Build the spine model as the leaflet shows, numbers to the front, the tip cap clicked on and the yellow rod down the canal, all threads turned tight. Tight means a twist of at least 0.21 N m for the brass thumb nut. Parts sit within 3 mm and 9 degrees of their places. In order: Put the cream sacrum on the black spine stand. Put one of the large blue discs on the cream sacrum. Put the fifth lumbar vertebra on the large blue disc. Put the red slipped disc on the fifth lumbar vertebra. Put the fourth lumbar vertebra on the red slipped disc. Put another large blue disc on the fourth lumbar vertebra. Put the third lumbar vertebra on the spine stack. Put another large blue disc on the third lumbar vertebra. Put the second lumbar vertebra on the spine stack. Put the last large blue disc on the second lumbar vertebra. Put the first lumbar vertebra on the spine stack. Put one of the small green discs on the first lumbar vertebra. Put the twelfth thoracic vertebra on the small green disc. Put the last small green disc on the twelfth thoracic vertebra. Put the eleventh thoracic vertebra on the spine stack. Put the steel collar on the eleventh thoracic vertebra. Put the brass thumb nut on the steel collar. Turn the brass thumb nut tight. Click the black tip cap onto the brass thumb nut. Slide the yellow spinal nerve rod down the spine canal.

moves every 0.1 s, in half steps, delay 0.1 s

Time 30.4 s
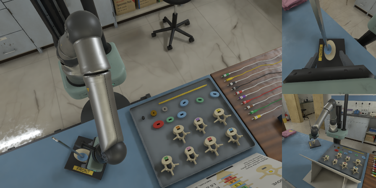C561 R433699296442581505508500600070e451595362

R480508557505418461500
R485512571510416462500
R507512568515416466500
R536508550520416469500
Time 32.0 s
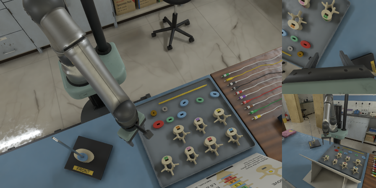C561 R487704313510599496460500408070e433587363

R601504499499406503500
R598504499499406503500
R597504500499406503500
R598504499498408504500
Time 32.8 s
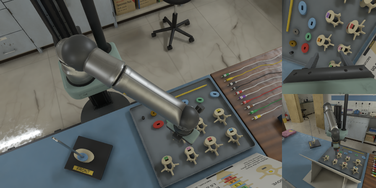C561 R529706312502600504582501442070e451607344

R599504496496408501500
R599504496494408499500
R592504496496414498500
R574504496496428498500
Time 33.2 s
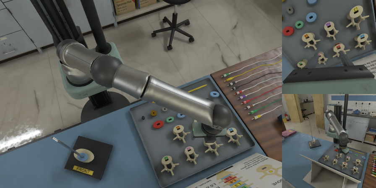C561 R551707311499600502599501510070e466625340

R549504498496452498500
R523502499497480499500
R504498499499496498500
R500500500
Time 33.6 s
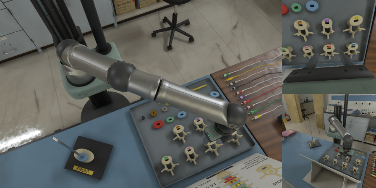C561 R559707311500600500592500539070e476636343

hold
R502510499500500500496
R501528497500502500500
R501542497
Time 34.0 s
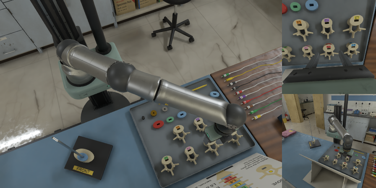C561 R559710310500600500592500538066e476637342

R501544497
R501540497
R500534500
R500522500
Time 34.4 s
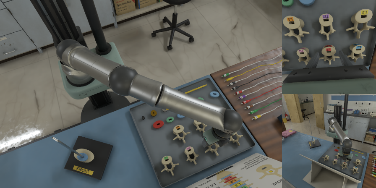C561 R560719310500600500592500538066e477641341

hold
R500502500
hold
hold
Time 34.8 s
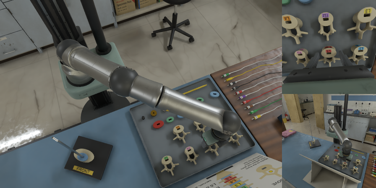C561 R560720310500600500592500538066e477641341

R500500500500500500460
R500500500500500500460
R500500500500500500460
R500500500500500500490
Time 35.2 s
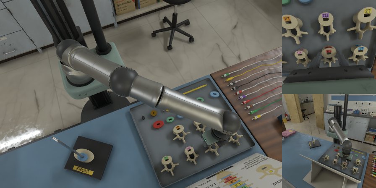C561 R560720310500600500592500538051e477641341

R500484500500500500490
R499454498500500500490
R487428499
R469416497
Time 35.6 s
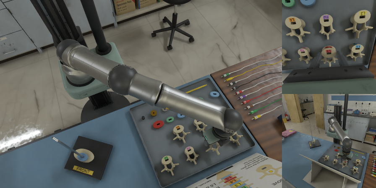C561 R559711310500600500592500538051e475636342

R461426495500518500500
R462448497500546500500
R452460494501568502500
R431452491501580502500
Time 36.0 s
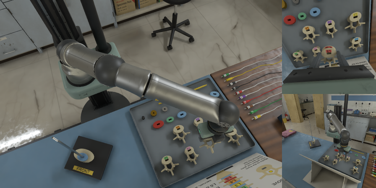C561 R549698309500600500600500508051e466623342

R416442489500584500500
R410438491500584500500
R408440490501584502500
R408440490501584502500
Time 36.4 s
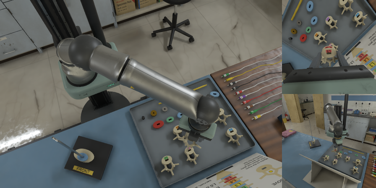C561 R529685307500600499584500445051e451605347

R408440490501584502500
R408438490501582502500
R410438488501582502500
R411438490500584500500
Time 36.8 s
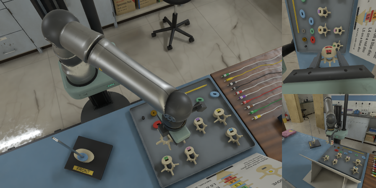C561 R509672305500600500534500406051e438592357

R408440490500584500500
R408440490501582502500
R410440488501582502500
R410438488501584502500
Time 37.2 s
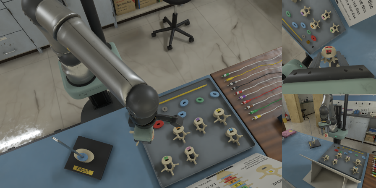C561 R489658302500600500470500405051e428584368

R408440490501584502500
R410440488501584502500
R411440490500584500500
R410440491498582501500
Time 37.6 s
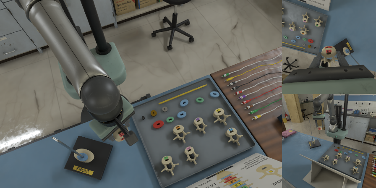C561 R468645300500600500418501443051e421580377

R408440490501582502500
R410440488501584502500
R417446488501580502500
R429456492500574500500
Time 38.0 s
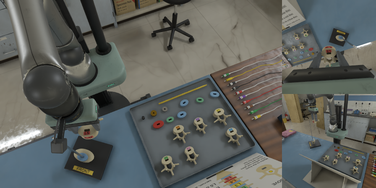C561 R450633298500600500400500496051e417578381

R428472491500556500500
R411486490500526500500
R414506491
R441528494
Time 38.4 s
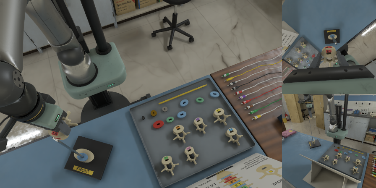C561 R430628296501600500404501529051e413577384

R471532496
R489516498
hold
hold
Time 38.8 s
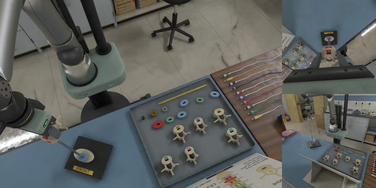C561 R426633296500600500404500528051e412577385

hold
hold
hold
R503500501
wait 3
R497502499
R497506499
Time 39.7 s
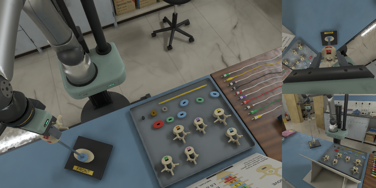C561 R427633296500600500404500528051e412577385

R497508499
R500508500
hold
hold
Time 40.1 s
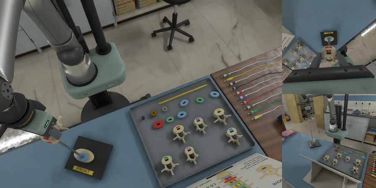C561 R426634296501600500404500528051e412577385

hold
R500522500
R500544500
R500556500
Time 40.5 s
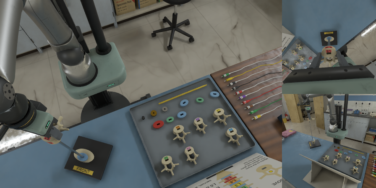C561 R426638296500600500404500528051e412577385

R500560500
R500556500
R500542500497500502500
R499522498485500506500
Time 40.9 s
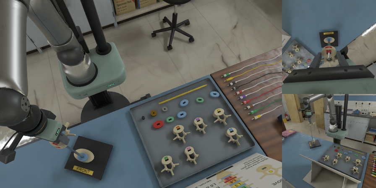C561 R426650296500600500404500528051e413577384

R499506498471500507500
R499500498463500510500
R498500497462500511500
R499500496463500510500
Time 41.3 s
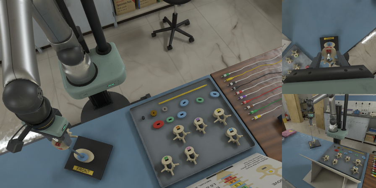C561 R426652296493597479404500528051e411576396

R499500496463500510500
R498500497463500510500
R498500497465500509500
hold
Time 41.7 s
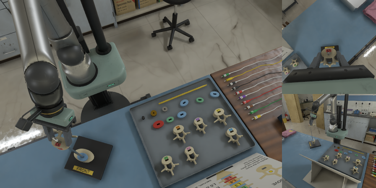C561 R426652295486587453404500528051e408576407

hold
hold
R499526498
R499554498
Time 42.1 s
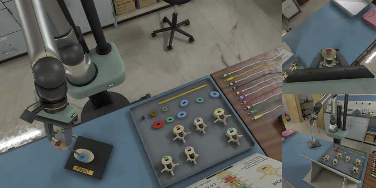C561 R426653295485584448404500528051e409576407

R499574498
R499586498
R499592498
R499592498
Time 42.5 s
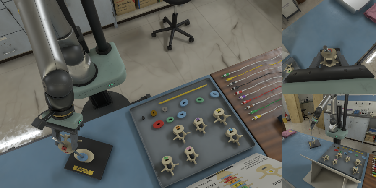C561 R426670295485584449404500528051e411576398

R499592498
R499590498
R499582498
R499572498
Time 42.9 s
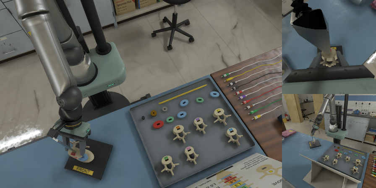C561 R426688295485585449404500528051e413577388

R499554498
R499536498
R499518498
hold
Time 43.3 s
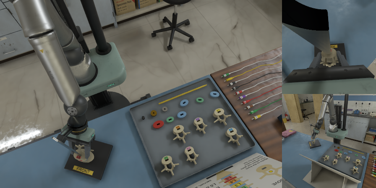C561 R426701295485585449404500528051e417579377

hold
hold
R499498498500500500513
hold
R499500498
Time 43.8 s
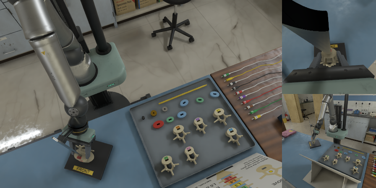C561 R426701295486585449404500528064e417579377

hold
R502488511
R507468529
R514450542
